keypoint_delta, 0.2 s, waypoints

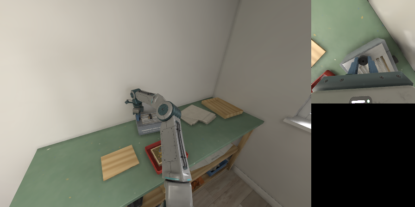R -141 559 723, -1 100 0, 15 0 99, 27. Base. Camera 1532, 0 50 87, 100 0 0

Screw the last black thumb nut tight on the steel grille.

R500500499495500478504500523 B500500500
